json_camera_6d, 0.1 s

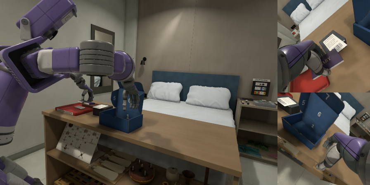R -55 79 845, -9 99 8, 40 -4 92, 68, tips 15 5 125, 21 88 125, 4 88 125, -12 89 122. L -399 68 1212, -11 99 6, -54 -1 -84, 53, tips 16 -10 125, 21 -78 125, 4 -78 125, -13 -78 122. Base. Camera 1192, 6 -99 -15
{"right": {"position": [-0.055, 0.079, 0.845], "rotation": [-0.913, -0.112, 0.393, 0.399, -0.035, 0.916], "gripper": 0.068, "thumb": [0.015, 0.005, 0.125], "index": [0.021, 0.088, 0.125], "middle": [0.004, 0.088, 0.125], "ring": [-0.012, 0.089, 0.122]}, "left": {"position": [-0.399, 0.068, 1.212], "rotation": [0.831, 0.130, -0.540, -0.544, -0.007, -0.839], "gripper": 0.053, "thumb": [0.016, -0.010, 0.125], "index": [0.021, -0.078, 0.125], "middle": [0.004, -0.078, 0.125], "ring": [-0.013, -0.078, 0.122]}, "base": [0.000, 0.000, 0.000]}

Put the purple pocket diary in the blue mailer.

{"right": {"position": [-0.054, 0.080, 0.845], "rotation": [-0.912, -0.113, 0.393, 0.399, -0.035, 0.916], "gripper": 0.068, "thumb": [0.015, 0.005, 0.125], "index": [0.021, 0.088, 0.125], "middle": [0.004, 0.088, 0.125], "ring": [-0.012, 0.089, 0.121]}, "left": {"position": [-0.354, 0.072, 1.160], "rotation": [0.831, 0.128, -0.541, -0.544, -0.008, -0.839], "gripper": 0.038, "thumb": [0.016, -0.029, 0.122], "index": [0.021, -0.068, 0.124], "middle": [0.005, -0.073, 0.124], "ring": [-0.012, -0.075, 0.121]}, "base": [0.000, 0.000, 0.000]}
